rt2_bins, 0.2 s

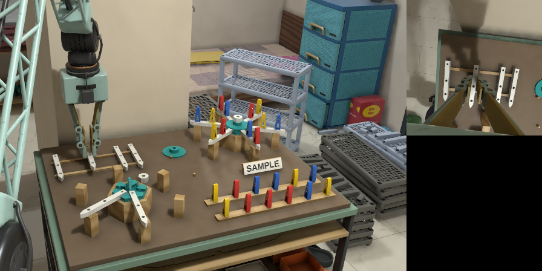R 728 -287 838, 0 -1 -100, -3 -100 1, 13. Base. Camera -568 -77 1538, 82 -36 -45, -39 -92 5

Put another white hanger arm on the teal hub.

0 111 129 140 129 128 89 255 128 128 128
